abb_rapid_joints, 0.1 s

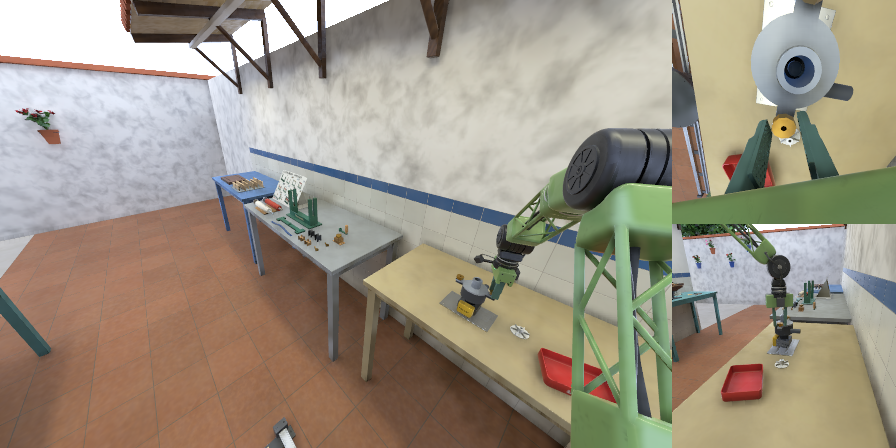R joints -8 40 95 0 45 89, 890 123 129, 0 0 -100, 99 17 0, 34. Torso joints 587. Base. Camera 16 247 740, 74 51 -43, 57 -82 0
MoveAbsJ [-8.4,40.4,94.7,-0.1,45.2,88.8], vmax, fine, tool0;
g_MoveTo 33.9;
Set_torso [587.3];
Set_base [0.0,0.0,0.0];

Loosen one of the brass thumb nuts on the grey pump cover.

MoveAbsJ [-8.4,40.4,94.7,0.1,45.2,109.7], vmax, fine, tool0;
